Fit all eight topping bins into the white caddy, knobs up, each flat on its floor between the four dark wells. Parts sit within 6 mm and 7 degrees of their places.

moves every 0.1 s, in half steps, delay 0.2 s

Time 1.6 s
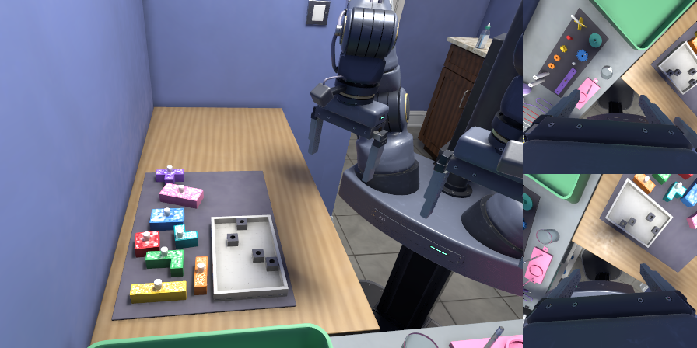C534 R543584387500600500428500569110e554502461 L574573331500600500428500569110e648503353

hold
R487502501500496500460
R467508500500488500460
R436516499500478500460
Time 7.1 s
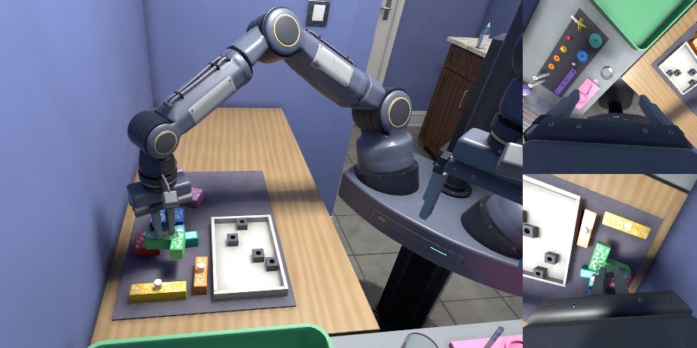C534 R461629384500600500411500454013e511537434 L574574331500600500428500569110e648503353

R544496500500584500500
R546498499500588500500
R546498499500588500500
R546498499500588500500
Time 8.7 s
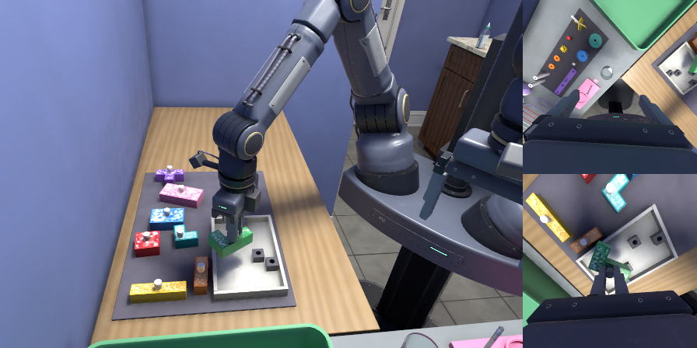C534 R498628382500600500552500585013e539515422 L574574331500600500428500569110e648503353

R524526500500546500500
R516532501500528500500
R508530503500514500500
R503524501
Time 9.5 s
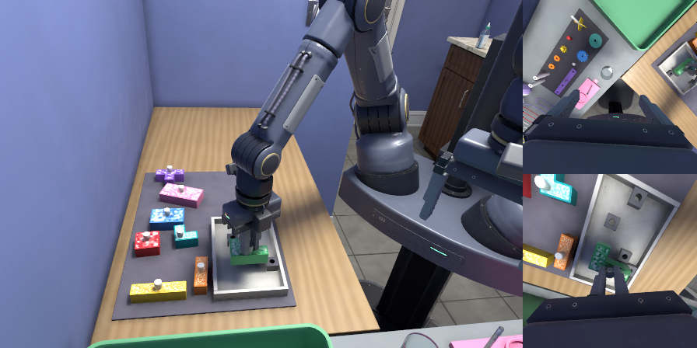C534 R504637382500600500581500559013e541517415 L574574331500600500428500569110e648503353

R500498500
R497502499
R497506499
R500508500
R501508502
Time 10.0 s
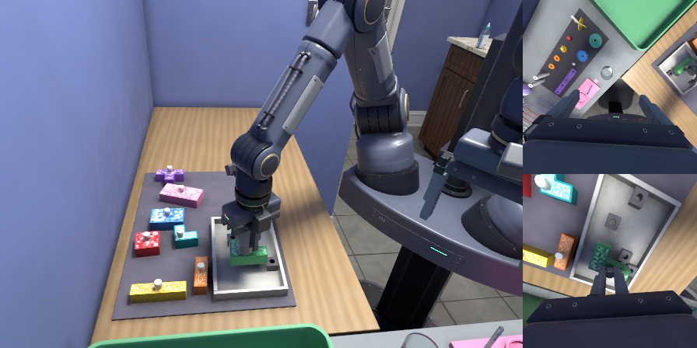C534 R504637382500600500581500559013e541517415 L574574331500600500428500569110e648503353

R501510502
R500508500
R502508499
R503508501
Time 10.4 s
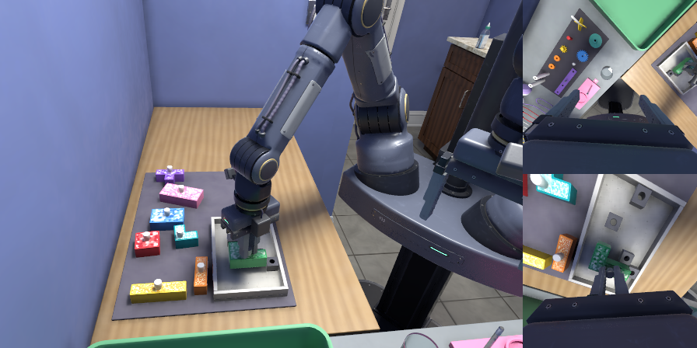C534 R503640382500600500581500559013e540519414 L574574331500600500428500569110e648503353

R501510502
R501510502
R501508502
R503506501
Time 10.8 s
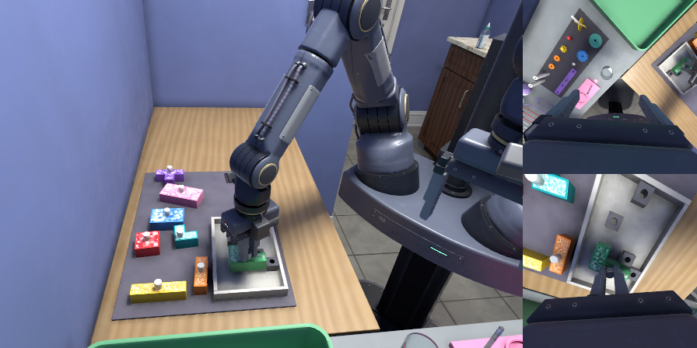C534 R503642382500600500581500559013e539520412 L574574331500600500428500569110e648503353

hold
hold
hold
R501498502500500500515
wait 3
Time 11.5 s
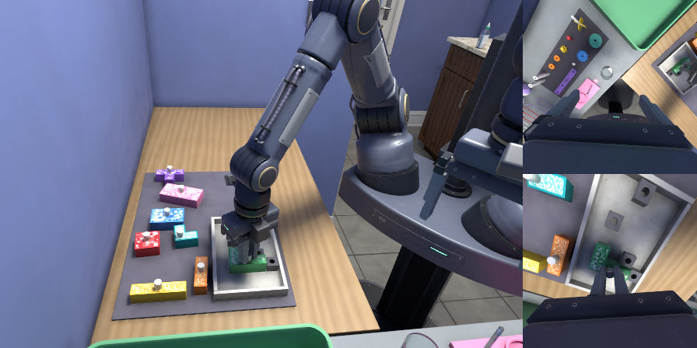C534 R503643382500600500581500559013e538521412 L574574331500600500428500569110e648503353

hold
hold
R502488499
R502472499
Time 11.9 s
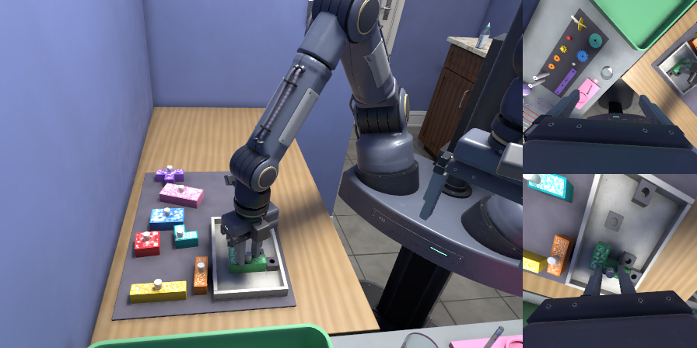C534 R503643382500600500581500559028e538521412 L574574331500600500428500569110e648503353

R496460502498498501500
R492458506500494500500
R476466509500482500500
R450478512500468500500
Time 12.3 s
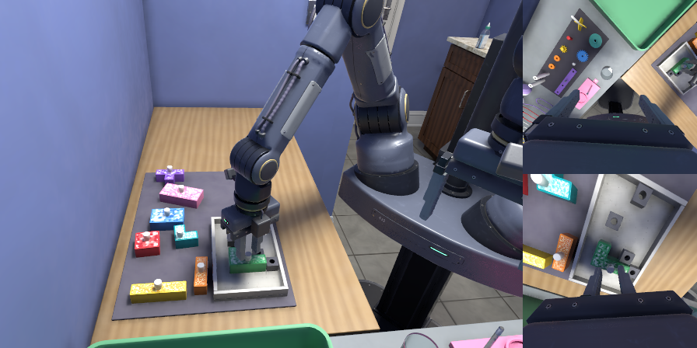C534 R503637382500600500580500560028e541517416 L574574331500600500428500569110e648503353

R427488518500452500500
R407494523500438500500
R396498528500432500500
R392500528500428500500
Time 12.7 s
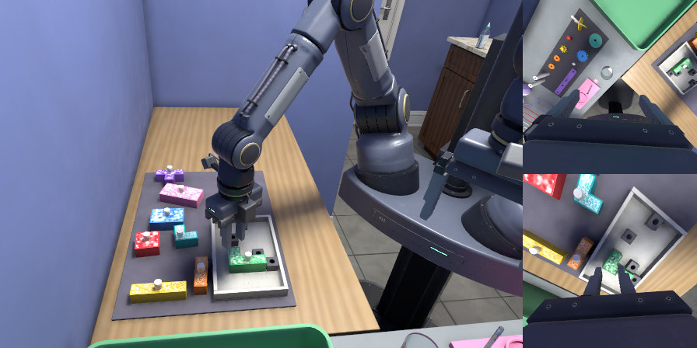C534 R493633384500600500564500577028e535518420 L574574331500600500428500569110e648503353

R394502527500428500500
R391506526501426502500
R397512525498430501500
R409518522498438501500
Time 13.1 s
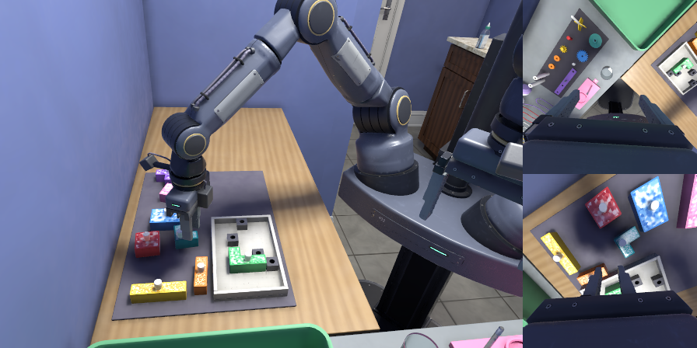C534 R469633389501600500517500599028e522528425 L574574331500600500428500569110e648503353

R431518517499452503500
R455514512501468502500
R477506506501482502500
hold
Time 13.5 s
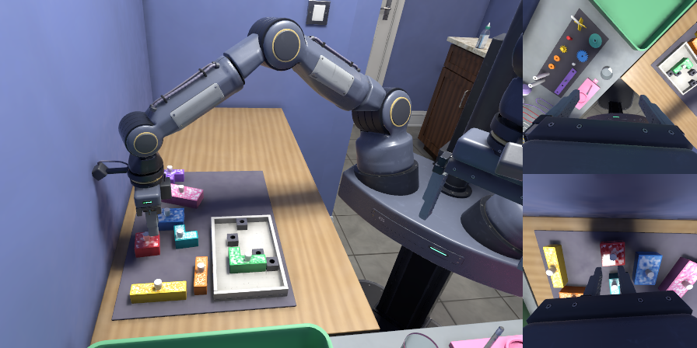C534 R449637394500600500471500596028e510542428 L573574331500600500428500569110e648503353

hold
hold
hold
R502516499
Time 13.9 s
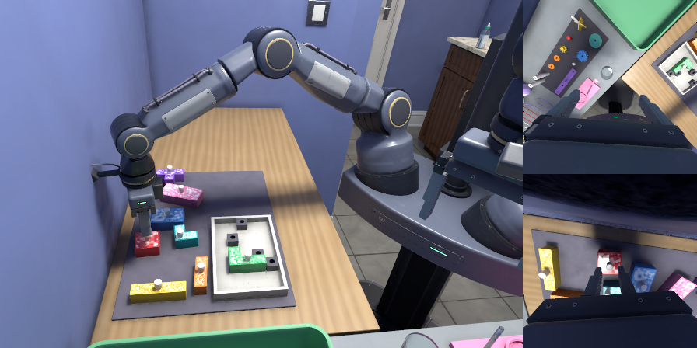C534 R446638395500600500464500593028e508545428 L574574331500600500428500569110e648503353

R502532499
R502534499
R500522500
R503510501
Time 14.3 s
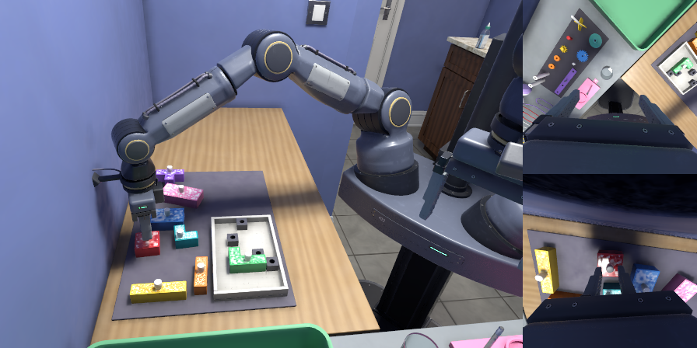C534 R446643394500600500464500593028e507548427 L574574331500600500428500569110e648503353

hold
hold
R503498501500500500472
hold
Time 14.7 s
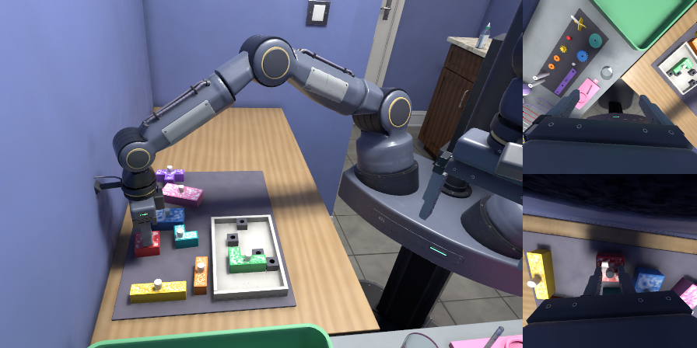C534 R446645394500600500464500593028e507549427 L574574331500600500428500569110e648503353

hold
hold
hold
hold
hold
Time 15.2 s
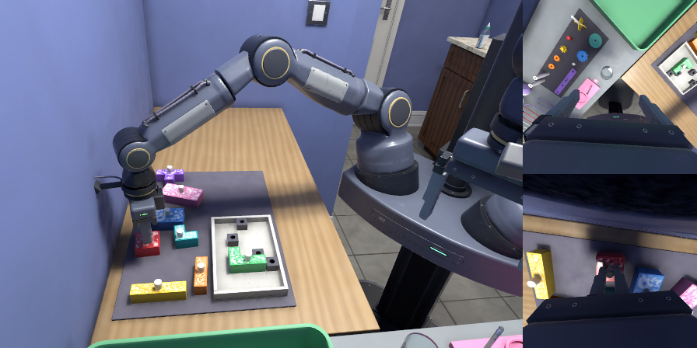C534 R446645394500600500464500593013e507549427 L574574331500600500428500569110e648503353

hold
R502480499
R502460499
R505440502
R511432506
R531438510500502500500
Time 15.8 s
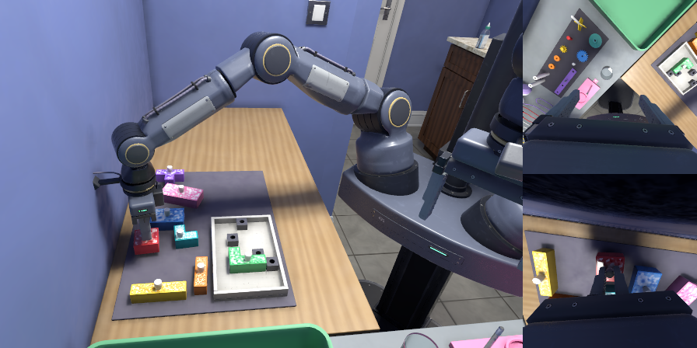C534 R446641394500600500464500593013e508547428 L573574331500600500428500569110e648503353

R554454517500504500500
R580474529500504500500
R598492536500506500500
R611498539499506498500
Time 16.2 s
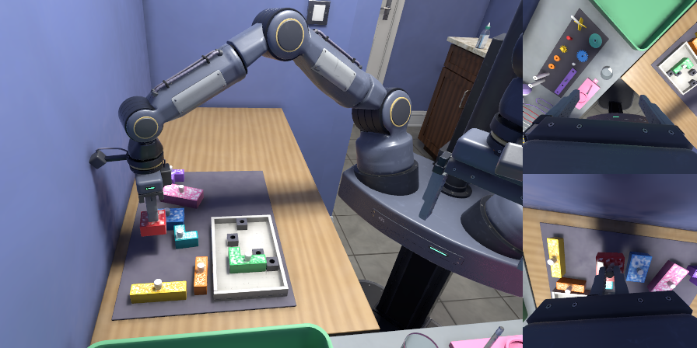C534 R454628397499600500466500594013e516531433 L574574331500600500428500569110e648503353

R614500538499506498500
R604506536502506499500
R589512532502506499500
R564524524
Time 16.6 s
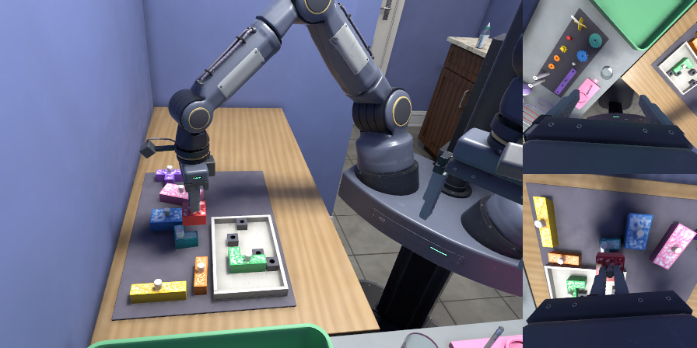C534 R474628405499600499469501595013e525519440 L574574331500600500428500569110e648503353

R540532515499502498500
R519532507
R508528503
R503514501
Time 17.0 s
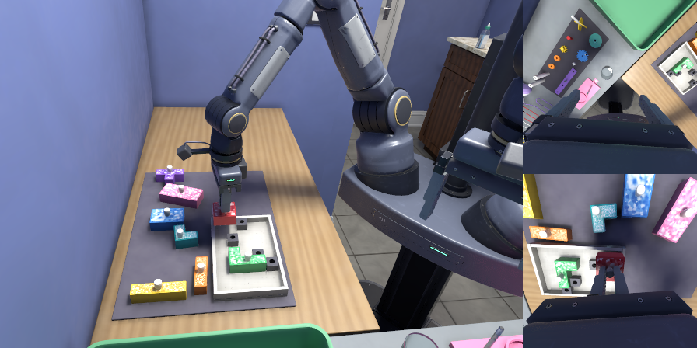C534 R489633410499600500472500596013e530515442 L574574331500600500428500569110e648503353

hold
hold
hold
R500502500
R500504500
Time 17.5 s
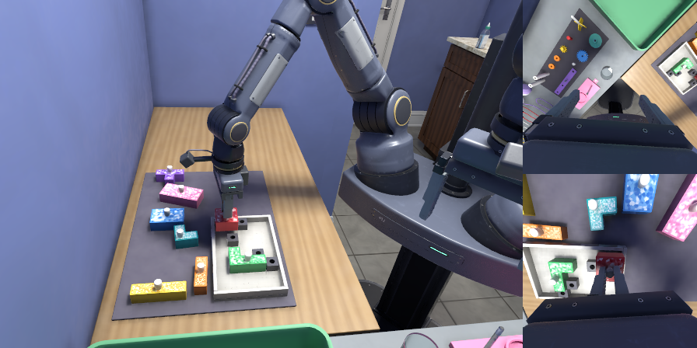C534 R489637410500600500473500596013e528517441 L574574331500600500428500569110e648503353

R501506502
R503508501
R503510501
R503510501
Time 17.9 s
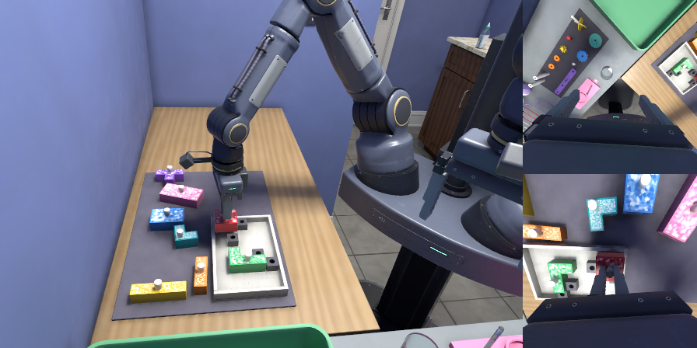C534 R489638410500600499472500596013e527517440 L574574331500600500428500569110e648503353

R500508500
R502508499
R503508501
R503508501
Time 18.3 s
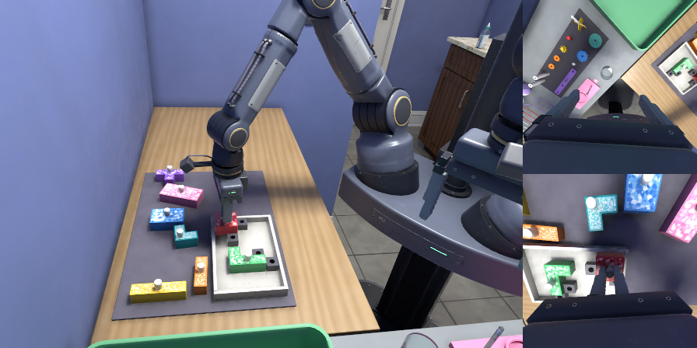C534 R489640410500600500472500596013e526519439 L574574331500600500428500569110e648503353

R501510502
R501508502
R503504501
hold
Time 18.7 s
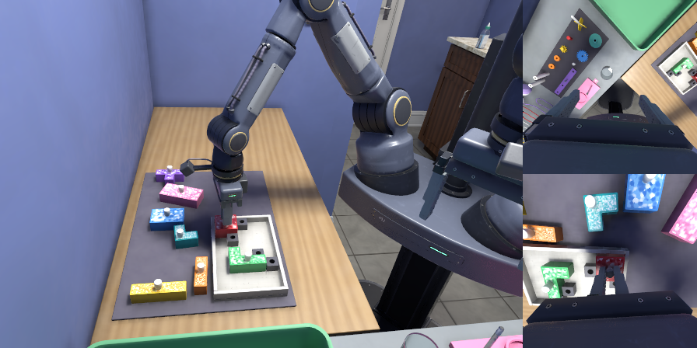C534 R489643410500600500472500596013e525520438 L574574331500600500428500569110e648503353

hold
R503500501500500500515
hold
hold
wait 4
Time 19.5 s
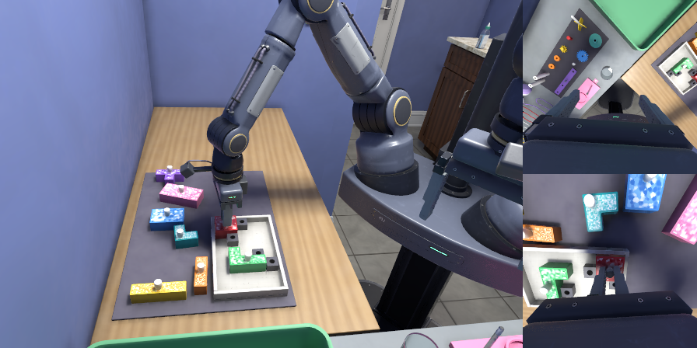C534 R489643410500600500472500596013e525520438 L574574331500600500428500569110e648503353

hold
R500488500
R500472500
R499460503
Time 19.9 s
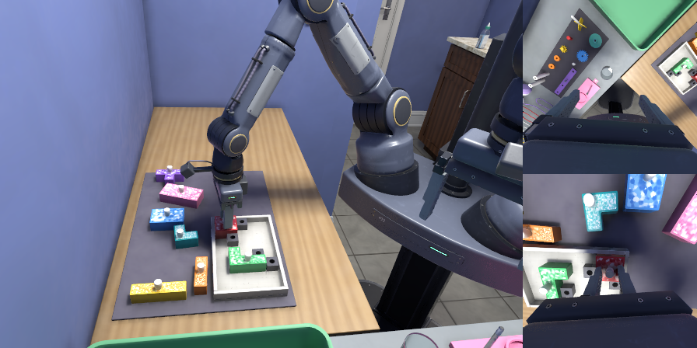C534 R489644410500600500472500596028e525520438 L574574331500600500428500569110e648503353

R497458508500498500500
R482464519
R465474534500498500500
R448486550500496500500
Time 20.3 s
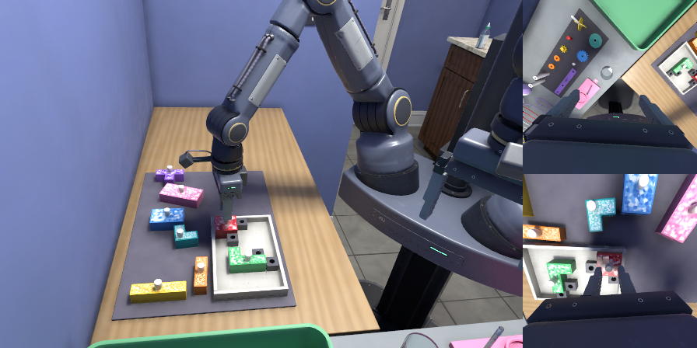C534 R488635412500600500472500596028e528516443 L574574331500600500428500569110e648503353

R433492566500494500500
R426500574500494500500
R424508575500494500500
R428514573501494502500
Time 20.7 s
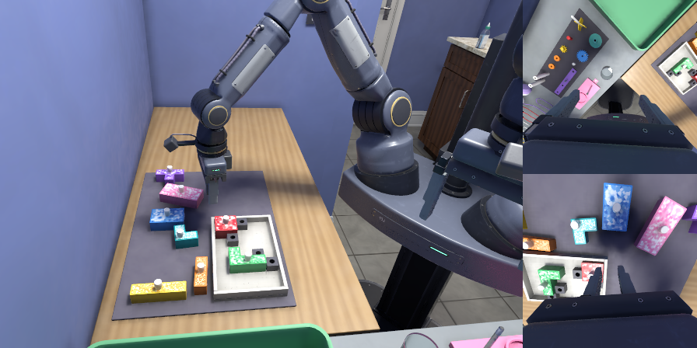C534 R477633421500600500469500595028e526518447 L574574331500600500428500569110e648503353

R435518565501496502500
R452518549500496500500
R469514534
R485506516
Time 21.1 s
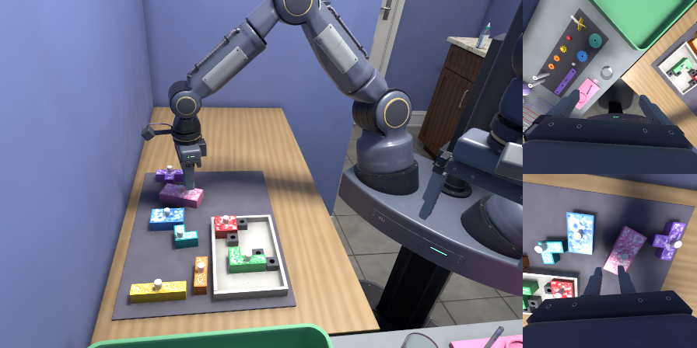C534 R461636437500600500465500594028e518525452 L573574331500600500428500569110e648503353

R496500506
hold
hold
R502498499
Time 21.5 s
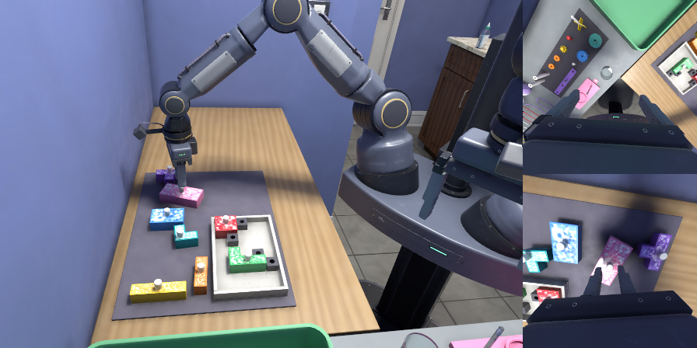C534 R456638441500600500464500593028e515529454 L574574331500600500428500569110e648503353

R502508499
R504524498
R504532498
R502526499
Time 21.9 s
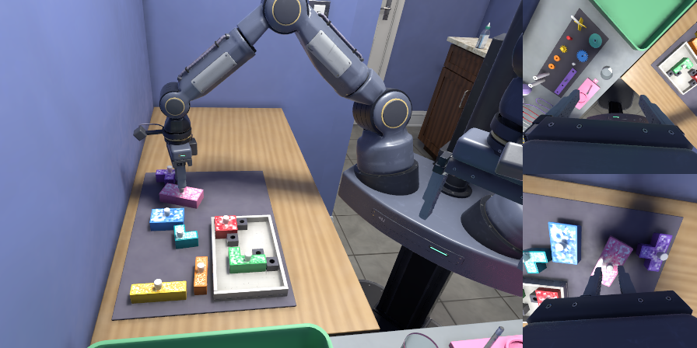C534 R456641441500600500464500593028e514530454 L574574331500600500428500569110e648503353

R503516501
R503506501
hold
hold
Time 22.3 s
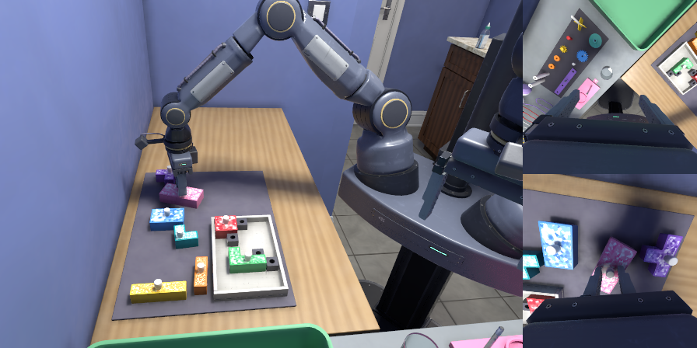C534 R456645441500600500464500593028e512532453 L573574331500600500428500569110e648503353

R502496499501500502472
hold
hold
hold
hold
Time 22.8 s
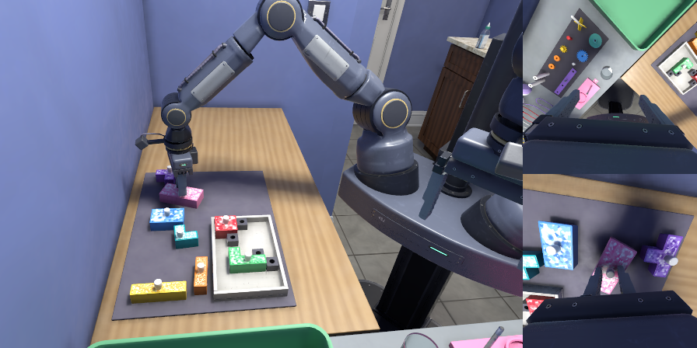C534 R456645441500600500464500593015e512532453 L574574331500600500428500569110e648503353

hold
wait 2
R503482501
R503462501
R504440498
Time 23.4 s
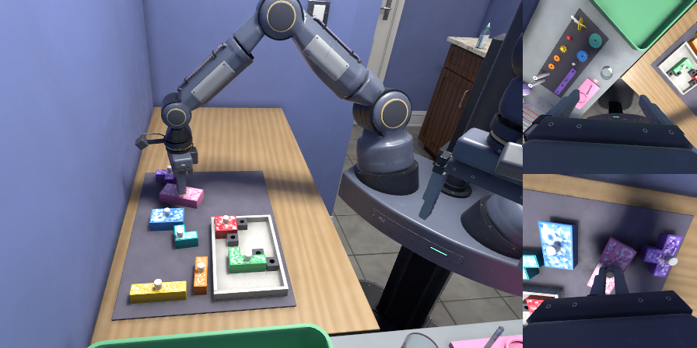C534 R456645441500600500464500593013e512532453 L573574331500600500428500569110e648503353

R507430492500498500500
R521438475500496500500
R535454455500494500500
R550474433499490498500e525474488
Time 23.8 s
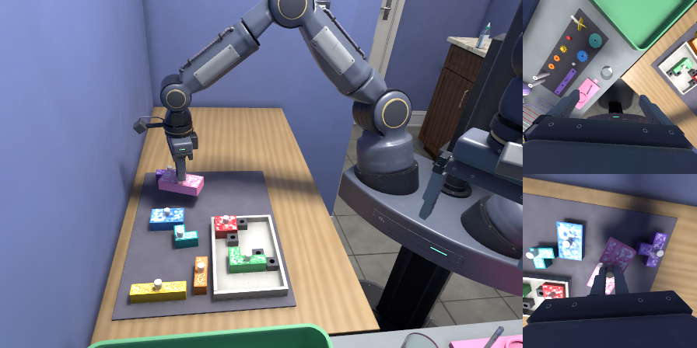C534 R458631439499600500463500593013e519524454 L574574331500600500428500569110e648503353

R563492418499488498500e521478484
R572498407500486500500
R573498405500486500500
R576498401500486500500
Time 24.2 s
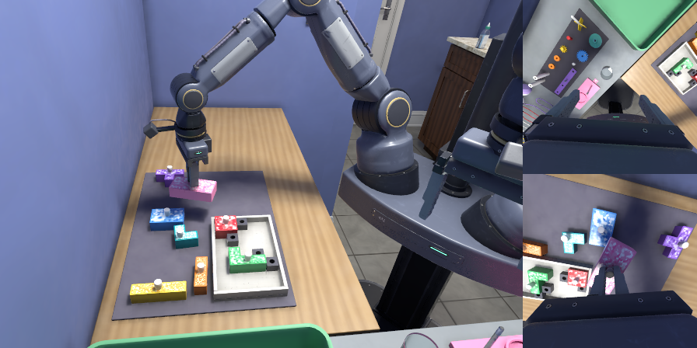C534 R469628425500600500456500590013e523520451 L573573331500600500428500569110e648503353

R574498402500486500500
R573496405500486500500
R575498404499486498500
R573498405499486498500
